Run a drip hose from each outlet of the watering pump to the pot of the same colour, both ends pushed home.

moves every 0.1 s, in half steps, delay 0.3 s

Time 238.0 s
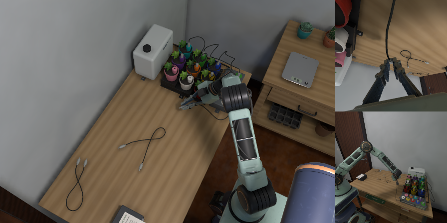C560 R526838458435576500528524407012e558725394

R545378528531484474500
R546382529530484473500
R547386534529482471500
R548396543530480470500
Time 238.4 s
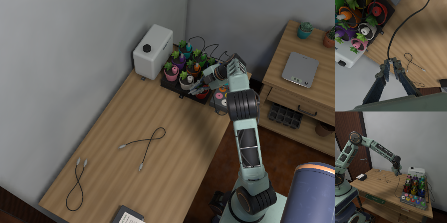C560 R536811464449585513544538418012e559710378

R551428558533478463500
R551464572535478459500
R542522580531478460500
R531572578528480462500
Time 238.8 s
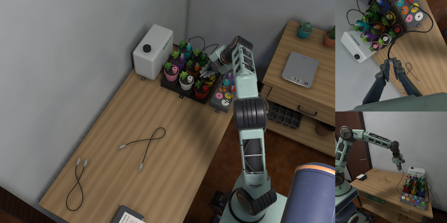C560 R547787471466590527563543435012e561703367

R515608555524482464500
R502626521523484466500
R489632483520486469500
R479630458517488472500
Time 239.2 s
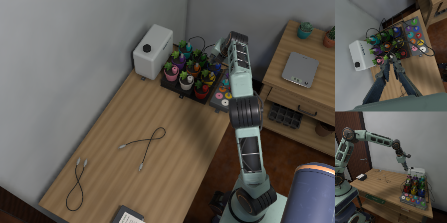C560 R556789487487589543583534456012e557707371

R472632444513488472500
R473624448511490473500
R485604481510492476500
R495576518508494480500
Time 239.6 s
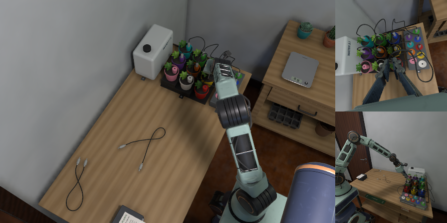C560 R555816486501583555594518470012e549711373

R503544537504494488500
R505516540503496493500
R507502524
R503500508
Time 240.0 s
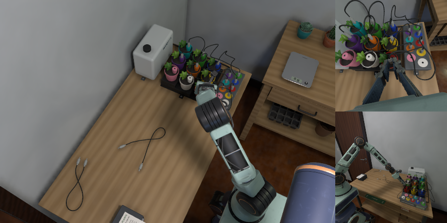C560 R551838482512578562597503477012e535721377

hold
hold
R502504499
R503510501
